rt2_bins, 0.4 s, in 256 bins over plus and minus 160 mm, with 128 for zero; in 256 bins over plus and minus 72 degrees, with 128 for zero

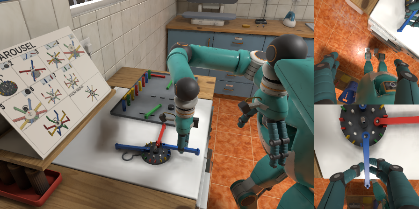R 478 -45 47, 0 0 -100, -46 -89 0, 7, tips 0 -12 145, 12 12 146, -12 11 146. L 346 136 206, 0 0 -100, 0 -100 0, 126, tips 0 75 145, 12 -74 147, -12 -74 147. Base. Camera 707 483 589, -22 -82 -54, -97 26 -1

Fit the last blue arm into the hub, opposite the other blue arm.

0 128 130 122 124 131 130 255 128 128 128 128 128 128 128 128 128 128 128 128 128 128 128 0 128 128 128 128 128 128 128 128 128 128 128 128
